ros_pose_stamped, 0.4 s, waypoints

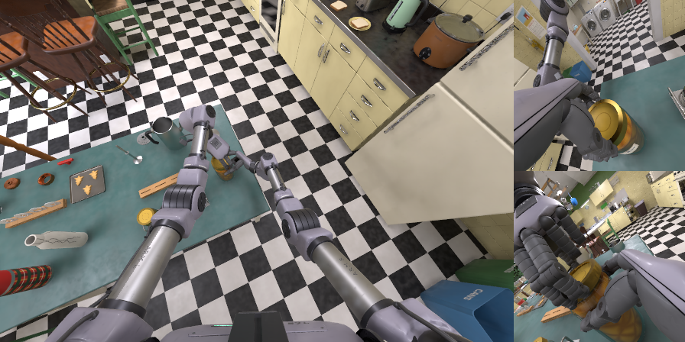R 557 144 127, -21 93 -29, 98 22 0, 84, tips 14 -4 125, 25 97 127, 5 93 125, -12 41 57, -27 39 53. L 552 154 176, 1 0 -100, 65 76 1, 78, tips 15 1 125, 25 -93 125, 5 -93 125, -12 -43 55, -28 -40 51. Base. Camera 216 -2 888, 37 -1 -93, -3 -100 0
right_pose: {position: {x: 0.5571, y: 0.1442, z: 0.1268}, orientation: {x: -0.503, y: -0.628, z: -0.370, w: 0.465}}
right_gripper: {position: 0.0840}
right_thumb: {thumb_x: 0.0140, thumb_y: -0.0040, thumb_z: 0.1250}
right_index: {index_x: 0.0250, index_y: 0.0967, index_z: 0.1270}
right_middle: {middle_x: 0.0050, middle_y: 0.0934, middle_z: 0.1251}
right_ring: {ring_x: -0.0116, ring_y: 0.0409, ring_z: 0.0572}
right_little: {little_x: -0.0274, little_y: 0.0387, little_z: 0.0533}
left_pose: {position: {x: 0.5524, y: 0.1542, z: 0.1757}, orientation: {x: 0.349, y: 0.937, z: 0.002, w: 0.002}}
left_gripper: {position: 0.0783}
left_thumb: {thumb_x: 0.0152, thumb_y: 0.0005, thumb_z: 0.1247}
left_index: {index_x: 0.0247, index_y: -0.0929, index_z: 0.1252}
left_middle: {middle_x: 0.0050, middle_y: -0.0926, middle_z: 0.1250}
left_ring: {ring_x: -0.0118, ring_y: -0.0430, ring_z: 0.0555}
left_little: {little_x: -0.0278, little_y: -0.0405, little_z: 0.0511}
base: {forward: 0.0000, left: 0.0000, turn_left: 0.000}

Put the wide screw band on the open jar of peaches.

right_pose: {position: {x: 0.5560, y: 0.1442, z: 0.1265}, orientation: {x: -0.502, y: -0.629, z: -0.370, w: 0.464}}
right_gripper: {position: 0.0694}
right_thumb: {thumb_x: 0.0171, thumb_y: 0.0472, thumb_z: 0.1202}
right_index: {index_x: 0.0240, index_y: 0.0785, index_z: 0.1290}
right_middle: {middle_x: 0.0050, middle_y: 0.0714, middle_z: 0.1220}
right_ring: {ring_x: -0.0116, ring_y: 0.0427, ring_z: 0.0556}
right_little: {little_x: -0.0274, little_y: 0.0396, little_z: 0.0514}
left_pose: {position: {x: 0.5523, y: 0.1522, z: 0.1756}, orientation: {x: 0.353, y: 0.936, z: 0.002, w: 0.002}}
left_gripper: {position: 0.0819}
left_thumb: {thumb_x: 0.0150, thumb_y: 0.0026, thumb_z: 0.1243}
left_index: {index_x: 0.0248, index_y: -0.0951, index_z: 0.1252}
left_middle: {middle_x: 0.0050, middle_y: -0.0946, middle_z: 0.1245}
left_ring: {ring_x: -0.0118, ring_y: -0.0430, ring_z: 0.0554}
left_little: {little_x: -0.0276, little_y: -0.0406, little_z: 0.0511}
base: {forward: -0.0001, left: -0.0001, turn_left: 0.000}
